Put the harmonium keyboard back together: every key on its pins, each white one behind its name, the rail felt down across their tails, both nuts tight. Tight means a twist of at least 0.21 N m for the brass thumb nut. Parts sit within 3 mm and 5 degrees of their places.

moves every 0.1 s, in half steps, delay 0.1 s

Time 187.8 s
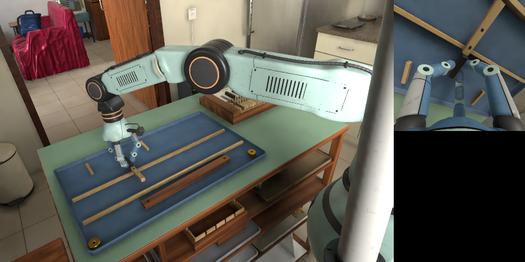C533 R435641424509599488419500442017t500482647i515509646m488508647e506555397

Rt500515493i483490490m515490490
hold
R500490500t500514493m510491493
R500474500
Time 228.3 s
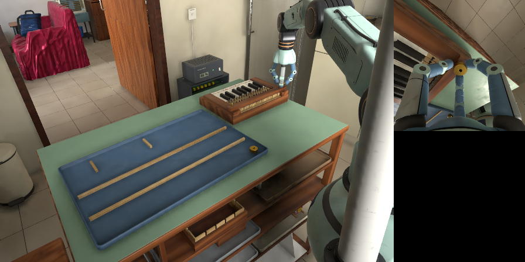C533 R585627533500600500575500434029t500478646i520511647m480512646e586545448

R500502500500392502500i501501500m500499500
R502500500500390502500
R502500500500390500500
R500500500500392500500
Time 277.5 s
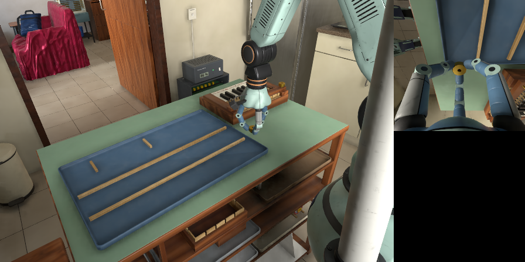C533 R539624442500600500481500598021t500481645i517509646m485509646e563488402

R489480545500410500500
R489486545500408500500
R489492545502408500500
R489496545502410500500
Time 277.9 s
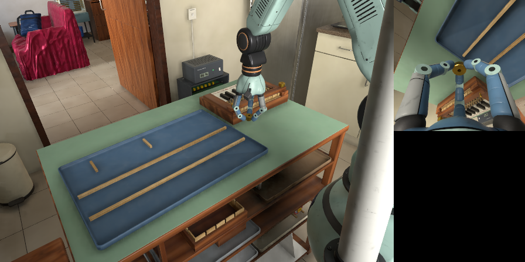C533 R537619452500600499423500564021t500481645i517509646m485509646e563490404

R489498543500410500500
R489498543500410500500
R489500543502410500500
R489500543502410500500
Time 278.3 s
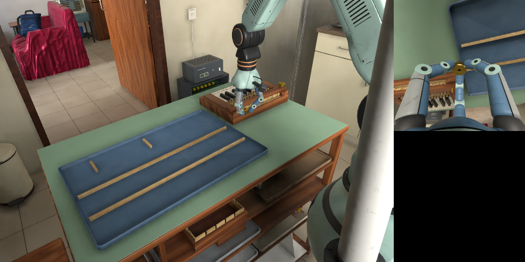C533 R534619462500600499400500501021t500481645i517509646m485509646e562493409

R489500545500410500500
R489500547500410500500
R487500547502410500500
R487500549502410500500i478490488m520487488
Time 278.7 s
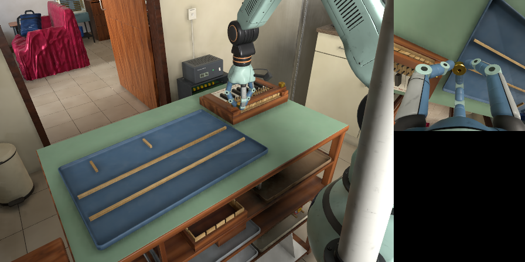C533 R532619472500600499421500439021t500481645i517509646m485509646e560498414

R487502551500410500500
R486504557500408500500
R486506561502410500500
R486512555502422500500
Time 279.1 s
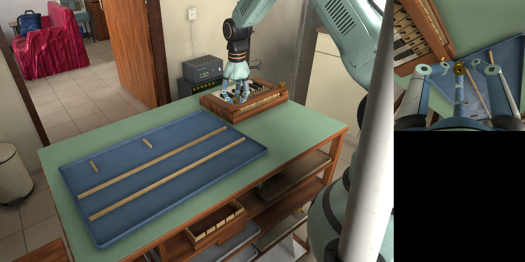C533 R529619483500600499477499403021t500481645i516509646m484509646e558505420

R490520537500442500500
R495518520500466502500
R499508508
R500500502502498500500
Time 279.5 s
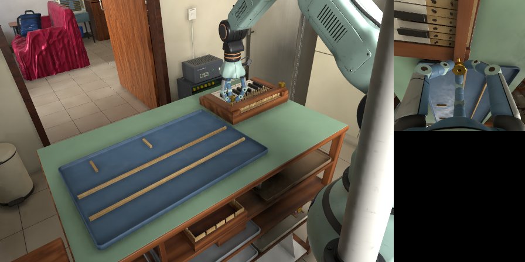C533 R527623492500600499522499402021t500481645i516509646m484509646e557512426

hold
hold
R502506500
R504510500
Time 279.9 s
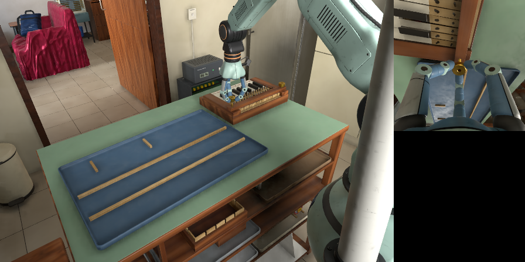C533 R527623492500600500523500403021t500481645i516509646m484509646e557512426

R504510500
R500508498
R498506498
R498504498
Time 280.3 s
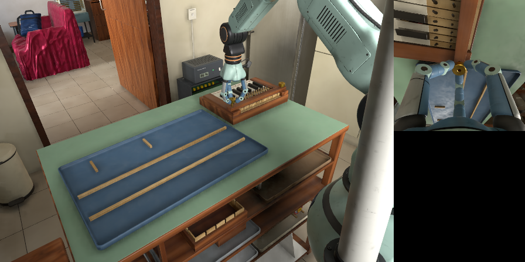C533 R527625492500600500523500403021t500481645i516509646m484509646e557513427

R500506500
R500508500i480489488m521489487
hold
hold
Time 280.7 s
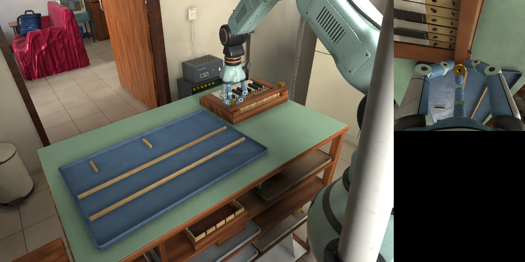C533 R527626492500600500523500403021t500481645i516509646m484509646e556514427

hold
R500504502
R500510502500504500500
R500510500500518500500
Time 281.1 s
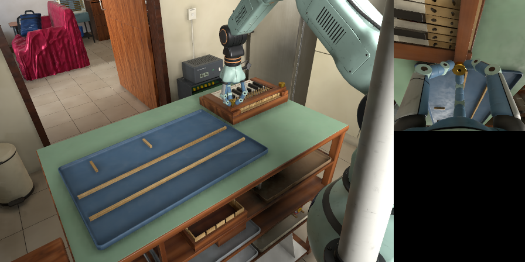C533 R527627492500600500523500403021t500481645i517509646m485509646e556514427

R500504500500536500500
R500504500500560500500
R502504500500582500500i478491488m519487488
R502502500500600500500
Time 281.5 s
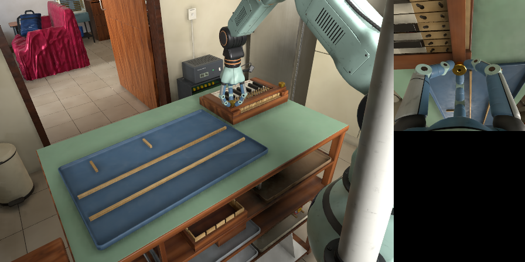C533 R527628492500600500496500400021t500481645i517508646m485510646e556515428

R502502500500608500500
R500502500500612500500
R500504500500612500500
R502504500500612500500
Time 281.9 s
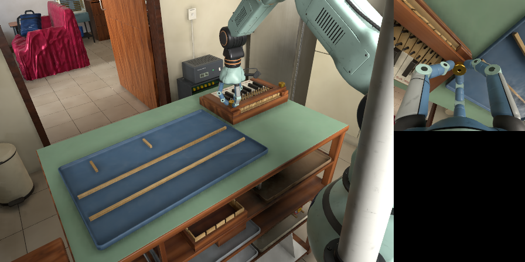C533 R527628492500600500428500431021t500481645i517509646m485509646e556514428

R502502498500612500500
R500502498500614500500
R500504498500612500500
R500504498500612502500
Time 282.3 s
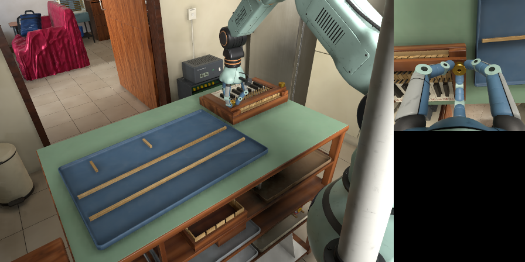C533 R527628492500600501400500507021t500481645i516509646m485509646e556514427

R500502498498610502500
R500502498498614500500
R500504498500612500500
R500504498500612500500
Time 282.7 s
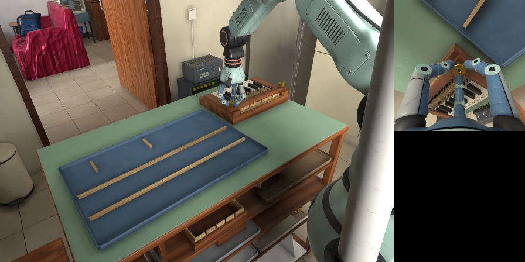C533 R527628492500600500438500579021t500481645i516509646m485509646e556515428

R500502498500610500500
R498502500500612500500
R498504500500612500500
R498502500500612502500
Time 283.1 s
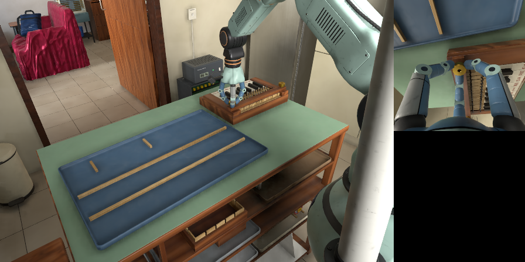C533 R527628492500600500516500599021t500481645i516509646m485509646e556515428

R498502500500612502500
R498504500500610500500
R498502500500610500500
R498502500500610500500
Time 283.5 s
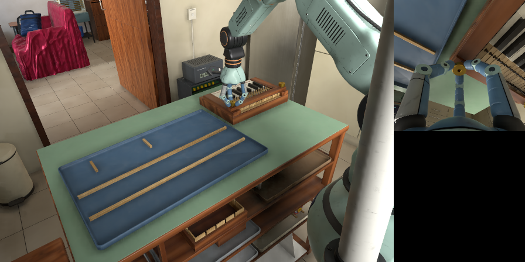C533 R527628492500600500584500554021t500481645i516509646m484509646e556515428

R498504500500612500500
R498504500500610500500
R500502500500612500500
R500502500500612500500
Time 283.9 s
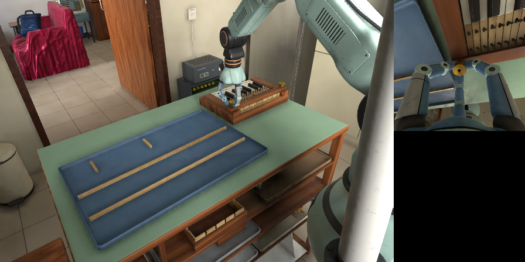C533 R527628492500600500597500475021t500481645i516509646m485510646e556515428

R500504500500604500500
R500502500500566500500
R500502500500524500500
hold
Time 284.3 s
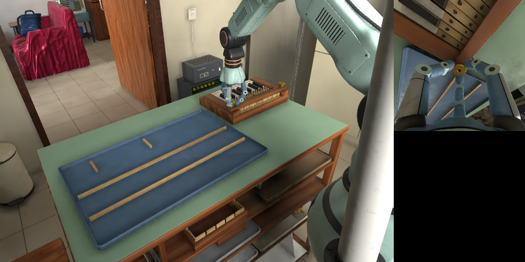C533 R527628492500600500558500419021t500481645i516509646m485509646e556514428

hold
R500500500500496500500t500508497i489495495m510493495
R500498500500490500500t500501500i499500500m501500500
R500498500500472500500t500498500i502501500m498501500
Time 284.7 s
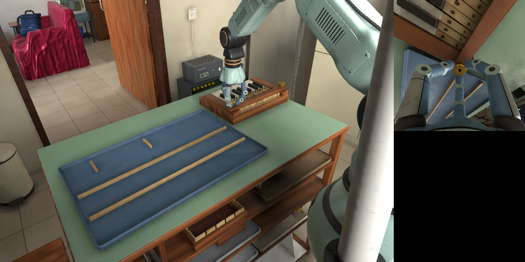C533 R527628492500600500558500419022t500480646i517509646m484509646e556514428

R500498500500452500500t500497500i502501500m498501500
R500498500500426500500
R500500500500402500500
R500500500500392500500t500501500
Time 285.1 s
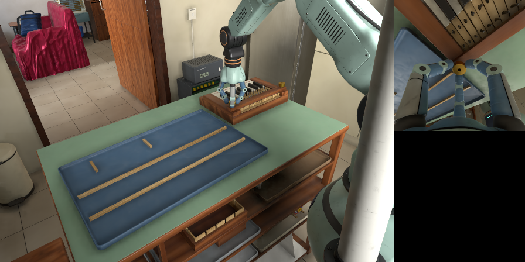C533 R527627492500600500587500451028t500477646i519511646m482510646e556514427

R500500500500392500500
R500500500500392500500
R500500500500392500500
R500500500500392500500
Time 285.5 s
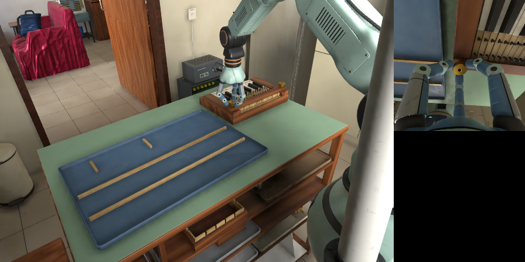C533 R527627492500600500595500530027t500478646i519511646m482511646e556514427

R500500500500394500500
R500500500500394500500
R500500500500390500500
R500500502500390500500
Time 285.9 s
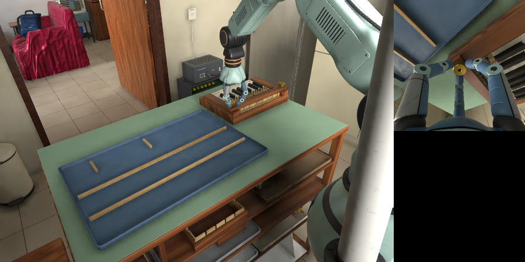C533 R527627492500600500545500589027t500479646i519511646m481511646e556514427

R500500502500392500500
R500500500500392500500
R500500500500392500500
R500500500500392500500
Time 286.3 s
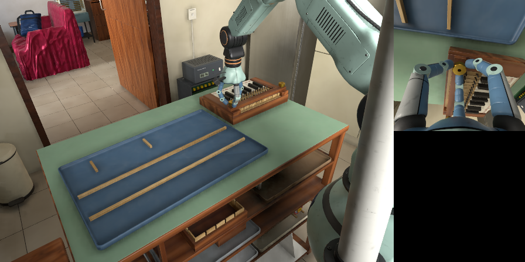C533 R527627492500600500465500594027t500478646i519511646m481511646e556514427

R500500500500394498500
R500500500500394498500
R500500500500392500500
R500500500500390500500i501501500m499501500
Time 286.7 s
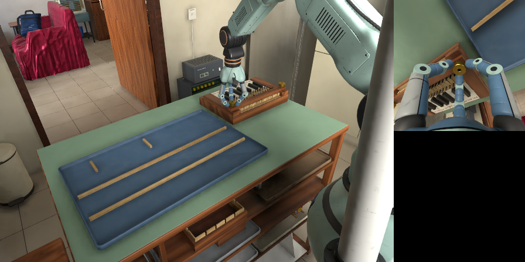C533 R527627492500600500408500540027t500478646i519511646m481511646e556514427

R500500500500392500500
R500500500500392500500t500499500
R500502500500392500500m499501500
R500500500500392500500t500499500
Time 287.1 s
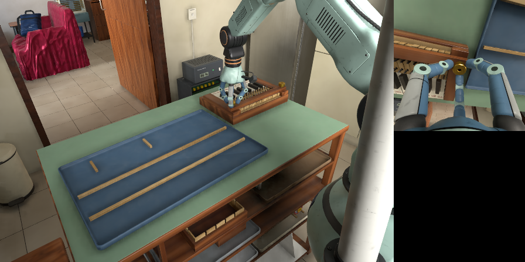C533 R527627492500600500408500461029t500478646i520512646m481512646e556514428

R500500500500392500500t500498500i501500500m499500500
R500500500500392500500m499500500
R500500498500390500500
R500500500500392500500
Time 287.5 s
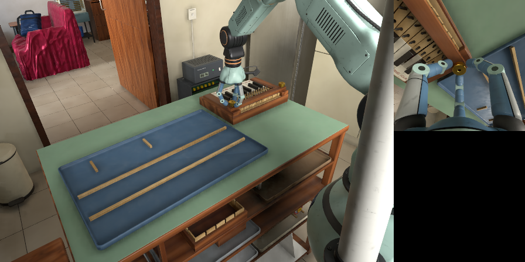C533 R527628492500600500464500407032t500476646i521512646m480512646e556514428

R500500500502398500500
R500500500502438500500
R500500500500476500500
R500500500
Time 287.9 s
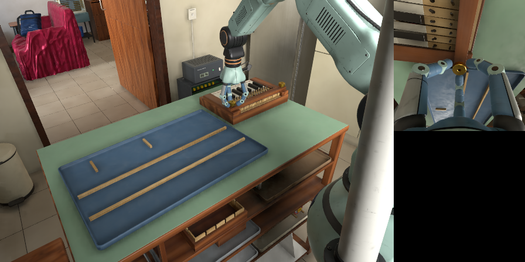C533 R527627492500600500522500402032t500476646i521512646m479512646e556514427

Ri500501500
R500500500500502500500t500504500i496498500m504498500
R500500500500504500500
R500500500500506500500i496498500m504498500
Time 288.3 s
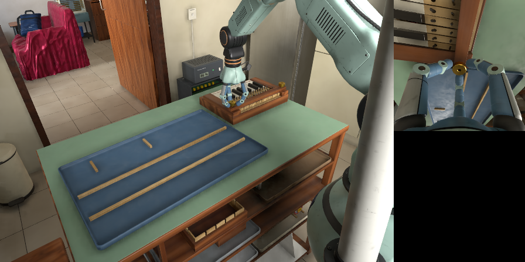C533 R527627492500600500522500402029t500478646i520511647m481511647e556514428

R500500500500516500500t500504500i496498500m504497500
R500500500500530500500t500502499i496498498m504498498
R500500500500556500500t500507497i490494495m510494495
R500500500500578500500t500511495i485491491m515491491
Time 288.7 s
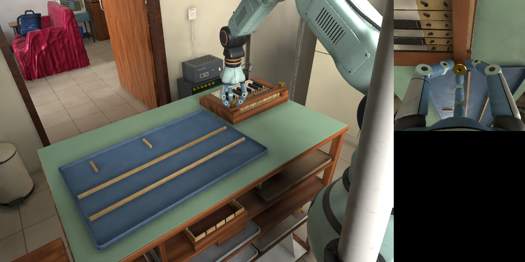C533 R527627492500600500505500400024t500480646i517510647m483511647e556514428

R500500500500596500500i484492491m515490491
R500500500500606500500t500511495
R500498500500612500500m513490492
R500498500500610500500i485494492
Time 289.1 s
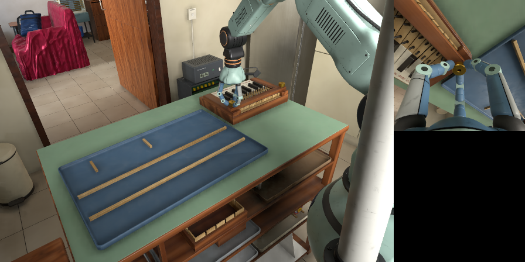C533 R527628492500600500436500423022t500481646i517508646m485510646e556514428

R500498500500610500500m513489492
R500498500500612500500
R500498500500612500500
R500498500500612500500
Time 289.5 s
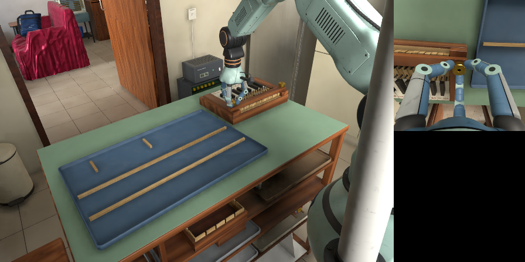C533 R527628492500600500400500495022t500481646i516509646m484510646e556514427

R500498500500612500500
R500498500500612502500
R500498500500614502500
R500498500500612500500
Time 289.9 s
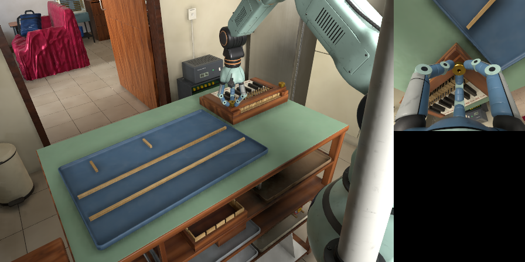C533 R527628492500600500429500571022t500481646i516509645m484509646e556514428

R500500498500612500500
R500498498500612500500
R500498500500612500500
R500500500500610500500
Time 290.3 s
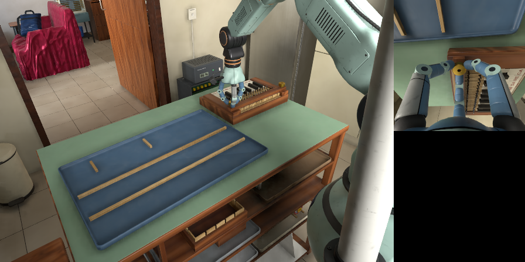C533 R527628492500600500505500600022t500481646i516509645m484510646e556514428

R500498498500612500500
R500498498500614500500
R500498500502612500500
R500498498502612500500
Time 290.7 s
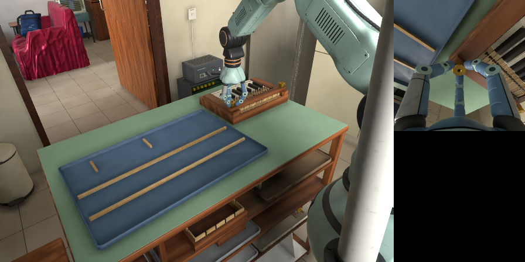C533 R527628492500600500577500563022t500481646i516509645m484510646e556515428

R500498498500612500500
R500498500500610500500
R500498500500610500500
R500498500500612500500
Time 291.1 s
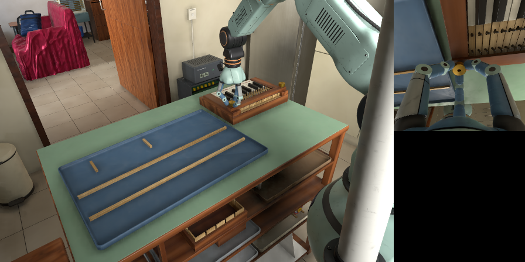C533 R527628492500600500599500486022t500481646i516509645m484510646e556515428

R500498500500614500500
R498498500502604500500
R498498500502566500500
R500498500500524500500
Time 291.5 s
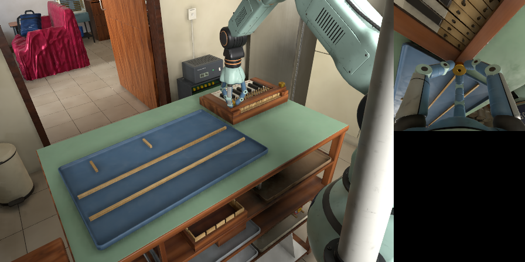C533 R527628492500600500561500420022t500481646i516509645m484510646e556514428

hold
hold
hold
R500498500500496500500t500508496i489495495m510491494
R498498500500490500500t500503499i496498499m504497499
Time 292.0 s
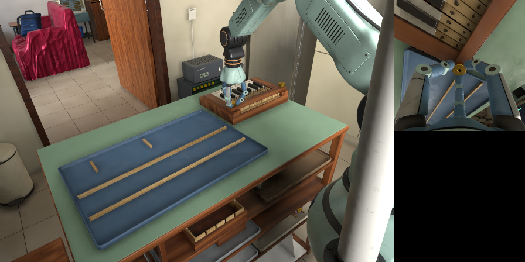C533 R527628492500600500557500418022t500481646i516509645m484510646e556514428

R498498500500474500500t500499500i501500500m499501500
R500500500500452500500t500497500i503501500m498502500
R500500500500424500500
R500500500500404500500
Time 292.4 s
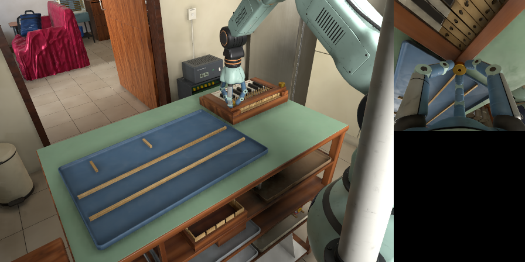C533 R527628492500600500572500431026t500479646i518511646m482511646e556514428

R500500500500396500500
R500500500500392500500t500499500i501501500m498501500
R500500500500392500500
R500500500500392500500
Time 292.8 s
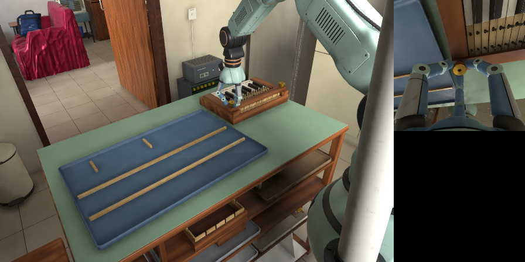C533 R527628492500600500600500499029t500478646i519511646m481512646e556514428

R500500500500392500500t500499501
R500500500500392500500t500499501i501501501
R500500500500392500500
R500500500500390500500m499500500
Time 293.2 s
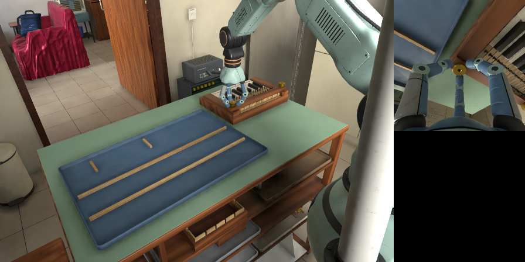C533 R527628492500600500570500572031t500476646i520512646m480512646e556514428

R500500500500394500500
R500500500500394500500
R500500500500392500500
R500500500500392500500
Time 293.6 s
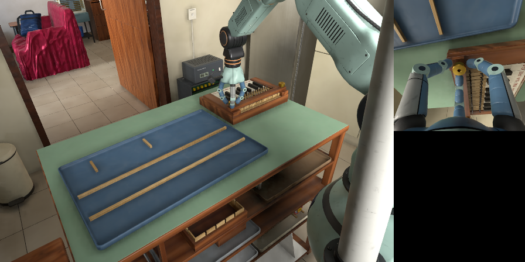C533 R527628492500600500495500600033t500476647i521513647m479512646e556514428

R500500500500392500500
R500500500500392500500
R500500500500392500500
R500500500500392498500
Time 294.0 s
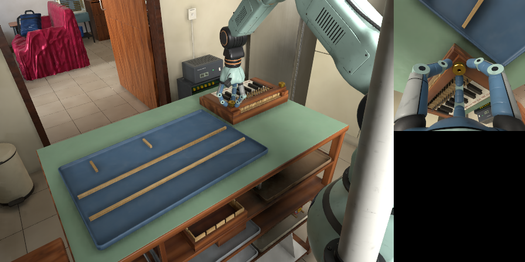C533 R527628492499600500424500565033t500476647i521513647m479512646e556514428

R500500500500392498500
R500500500500392500500
R500500500500390500500
R500500500500392500500
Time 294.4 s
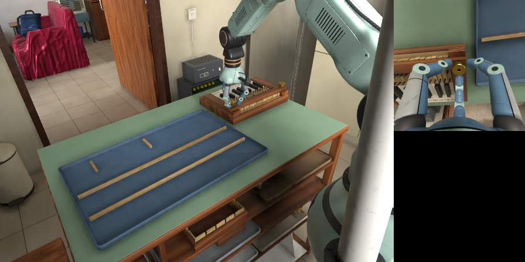C533 R527628492500600500400500491033t500476647i521513647m479512646e556515428

R500500500500394500500
R500500500500394500500
R500500500500392500500
R500500500500392500500
